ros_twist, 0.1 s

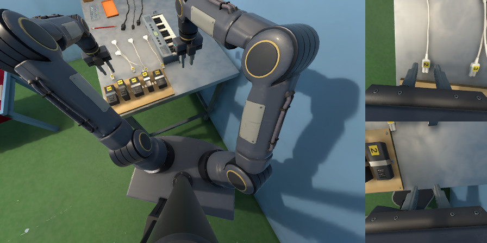R 489 79 133, 0 0 -100, 56 -83 0, 34. L 443 506 46, 0 0 -100, 60 -80 0, 34. Camera 28 12 570, 35 7 -93, 19 -98 0

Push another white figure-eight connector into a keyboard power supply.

right_twist: {linear: {x: 0.000, y: 0.000, z: 0.000}, angular: {x: 0.00, y: 0.00, z: 0.00}}
right_gripper: {position: 0.034}
left_twist: {linear: {x: -0.003, y: 0.005, z: -0.070}, angular: {x: 0.00, y: 0.00, z: 0.00}}
left_gripper: {position: 0.034}
